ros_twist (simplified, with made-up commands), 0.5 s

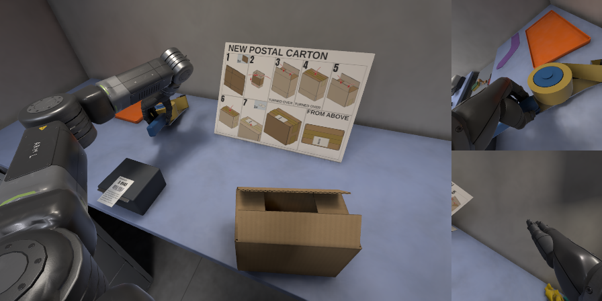R 560 -300 1113, 55 15 -82, 79 21 57, 30, tips 55 104 74, 26 144 96, 4 153 102, -18 143 100, -40 124 84. L 458 615 873, 0 0 -100, 43 -90 0, 16, tips 17 -30 124, 20 -62 126, 4 -60 126, -13 -58 121, -28 -57 109. Base. Head 37 39. Camera 119 53 1306, 54 47 -70, 60 -80 -7

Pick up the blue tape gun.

right_twist: {linear: {x: -0.001, y: 0.000, z: 0.000}, angular: {x: 0.00, y: 0.00, z: 0.00}}
right_gripper: {position: 0.030}
right_thumb: {thumb_x: 0.000, thumb_y: 0.000, thumb_z: 0.000}
right_index: {index_x: 0.000, index_y: 0.000, index_z: 0.000}
right_middle: {middle_x: 0.000, middle_y: 0.000, middle_z: 0.000}
right_ring: {ring_x: 0.001, ring_y: -0.003, ring_z: 0.003}
right_little: {little_x: 0.000, little_y: 0.000, little_z: 0.000}
left_twist: {linear: {x: 0.069, y: 0.033, z: 0.122}, angular: {x: 0.00, y: 0.00, z: 0.00}}
left_gripper: {position: 0.001}
left_thumb: {thumb_x: 0.000, thumb_y: 0.000, thumb_z: 0.000}
left_index: {index_x: 0.000, index_y: 0.000, index_z: 0.000}
left_middle: {middle_x: 0.000, middle_y: 0.000, middle_z: 0.000}
left_ring: {ring_x: 0.000, ring_y: 0.000, ring_z: 0.000}
left_little: {little_x: 0.000, little_y: 0.000, little_z: 0.000}
cmd_vel: {linear: {x: 0.000, y: 0.000}, angular: {z: 0.002}}
head: {pan: 0.00, tilt: 0.00}
